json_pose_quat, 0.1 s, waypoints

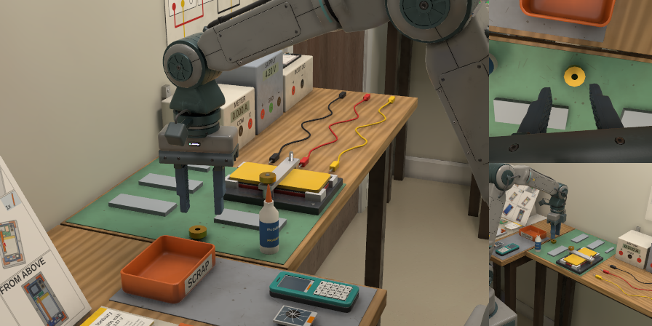R 542 83 53, 0 0 -100, 93 37 0, 42. Base. Camera -79 926 539, 50 -78 -37, -85 -53 -2
{"arm": {"position": [0.542, 0.083, 0.053], "rotation": [0.001, -0.562, -0.827, 0.001], "gripper": 0.042}, "base": [0.000, 0.000, 0.000]}

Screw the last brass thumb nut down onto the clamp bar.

{"arm": {"position": [0.544, 0.093, 0.048], "rotation": [0.000, -0.508, -0.861, -0.001]}, "base": [0.001, 0.000, 0.000]}
